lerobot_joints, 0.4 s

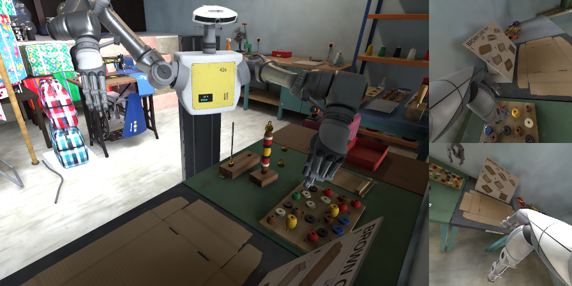R joints 30 147 -46 117 -33 34 162, 424 -473 1079, 0 0 -100, 100 0 0, 104, tips 9 -10 133, 25 112 135, 7 113 135, -11 113 131. L joints 85 22 -48 51 79 -68 13, 835 -18 964, -14 -22 -97, -83 55 0, 23, tips 14 -24 134, 16 -78 135, 7 -47 80, -11 -43 71. Torso joints 583. Base. Camera 1236 -409 1305, -84 31 -44, 34 94 1
{"right_j1.pos": 29.8, "right_j2.pos": 147.1, "right_j3.pos": -46.1, "right_j4.pos": 117.2, "right_j5.pos": -32.7, "right_j6.pos": 34.0, "right_j7.pos": 162.5, "right_grip.pos": 100, "right_thumb_x.pos": 8.8, "right_thumb_y.pos": -10.0, "right_thumb_z.pos": 133.1, "right_index_x.pos": 24.9, "right_index_y.pos": 112.2, "right_index_z.pos": 134.9, "right_middle_x.pos": 6.5, "right_middle_y.pos": 112.7, "right_middle_z.pos": 135.3, "right_ring_x.pos": -11.4, "right_ring_y.pos": 113.1, "right_ring_z.pos": 131.3, "left_j1.pos": 85.4, "left_j2.pos": 21.8, "left_j3.pos": -48.2, "left_j4.pos": 50.7, "left_j5.pos": 79.1, "left_j6.pos": -67.6, "left_j7.pos": 12.8, "left_grip.pos": 22, "left_thumb_x.pos": 14.2, "left_thumb_y.pos": -23.7, "left_thumb_z.pos": 134.0, "left_index_x.pos": 16.3, "left_index_y.pos": -77.5, "left_index_z.pos": 135.0, "left_middle_x.pos": 7.1, "left_middle_y.pos": -47.2, "left_middle_z.pos": 80.3, "left_ring_x.pos": -10.9, "left_ring_y.pos": -43.2, "left_ring_z.pos": 71.3, "t1.pos": 583.2, "forward.pos": 0.0, "left.pos": 0.0, "turn_left.pos": 0.0}

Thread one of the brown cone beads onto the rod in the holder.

{"right_j1.pos": 29.7, "right_j2.pos": 147.1, "right_j3.pos": -46.1, "right_j4.pos": 117.4, "right_j5.pos": -32.8, "right_j6.pos": 33.8, "right_j7.pos": 162.5, "right_grip.pos": 100, "right_thumb_x.pos": 8.8, "right_thumb_y.pos": -9.9, "right_thumb_z.pos": 133.1, "right_index_x.pos": 24.9, "right_index_y.pos": 112.2, "right_index_z.pos": 134.9, "right_middle_x.pos": 6.5, "right_middle_y.pos": 112.7, "right_middle_z.pos": 135.4, "right_ring_x.pos": -11.4, "right_ring_y.pos": 113.0, "right_ring_z.pos": 131.4, "left_j1.pos": 82.8, "left_j2.pos": 25.0, "left_j3.pos": -48.2, "left_j4.pos": 55.9, "left_j5.pos": 78.1, "left_j6.pos": -67.5, "left_j7.pos": 16.3, "left_grip.pos": 21, "left_thumb_x.pos": 13.8, "left_thumb_y.pos": -22.9, "left_thumb_z.pos": 133.9, "left_index_x.pos": 16.0, "left_index_y.pos": -78.2, "left_index_z.pos": 134.8, "left_middle_x.pos": 7.0, "left_middle_y.pos": -46.8, "left_middle_z.pos": 80.3, "left_ring_x.pos": -10.9, "left_ring_y.pos": -43.2, "left_ring_z.pos": 71.5, "t1.pos": 583.9, "forward.pos": 0.0, "left.pos": 0.1, "turn_left.pos": 0.0}
